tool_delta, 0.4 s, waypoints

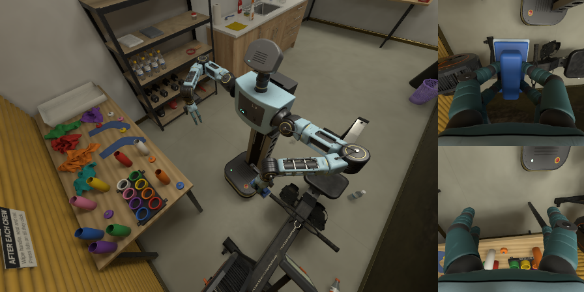R -226 818 809, 0 100 0, 61 0 -79, 112, tips 19 -66 131, 19 66 131, -19 66 131, -19 -66 131. L 178 820 288, 0 100 1, 79 -1 62, 23, tips 19 19 130, 19 -20 131, -19 -20 131, -19 19 131. Base. Camera 1869, -4 83 56, 100 5 0

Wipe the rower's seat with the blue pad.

R500500500500500500500m500500500r500500500 L500500500500500500486t500473487i500541472m500541472r500458472 B443553538
